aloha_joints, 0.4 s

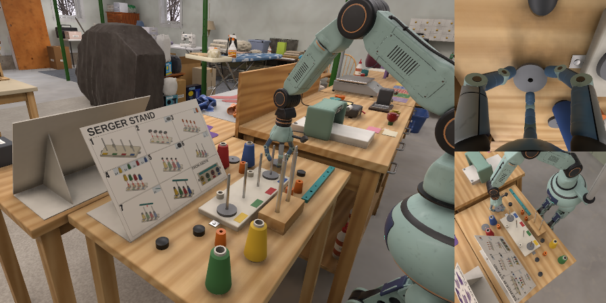R joints 14 42 96 4 34 -80, 498 -127 23, 0 1 -100, 45 89 1, 53, tips 0 -35 146, 30 17 146, -30 17 147. Torso joints 279. Camera 38 811 505, 55 -73 -41, -78 -62 5
[0.241, 0.739, 1.672, 0.069, 0.600, -1.403, 0.37, 0.000, -0.035, 0.146, 0.030, 0.017, 0.146, -0.030, 0.017, 0.147, 0.279]

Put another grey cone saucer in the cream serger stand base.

[0.230, 0.596, 1.697, 0.056, 0.718, -1.377, 0.27, 0.000, -0.033, 0.145, 0.027, 0.016, 0.146, -0.027, 0.016, 0.146, 0.280]
